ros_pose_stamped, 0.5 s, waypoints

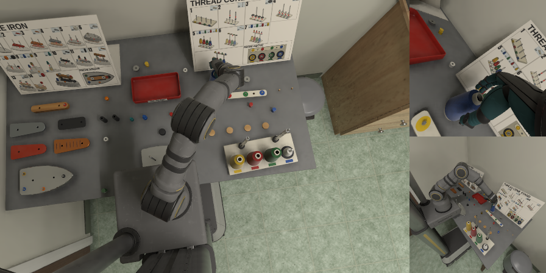R 505 -229 87, 0 0 -100, 98 21 0, 62, tips 13 2 105, 17 77 106, 3 77 106. Base. Camera 64 -116 1095, 19 -3 -98, -15 -99 0
pose: {position: {x: 0.5050, y: -0.2293, z: 0.0870}, orientation: {x: -0.628, y: -0.778, z: -0.001, w: 0.002}}
gripper: {position: 0.0621}
thumb: {thumb_x: 0.0128, thumb_y: 0.0020, thumb_z: 0.1046}
index: {index_x: 0.0174, index_y: 0.0769, index_z: 0.1057}
middle: {middle_x: 0.0032, middle_y: 0.0765, middle_z: 0.1059}
base: {forward: 0.0000, left: 0.0000, turn_left: 0.000}

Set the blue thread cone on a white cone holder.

pose: {position: {x: 0.5049, y: -0.2292, z: 0.0761}, orientation: {x: -0.628, y: -0.778, z: 0.000, w: 0.001}}
gripper: {position: 0.0345}
thumb: {thumb_x: 0.0129, thumb_y: 0.0167, thumb_z: 0.1046}
index: {index_x: 0.0173, index_y: 0.0625, index_z: 0.1057}
middle: {middle_x: 0.0032, middle_y: 0.0595, middle_z: 0.1055}
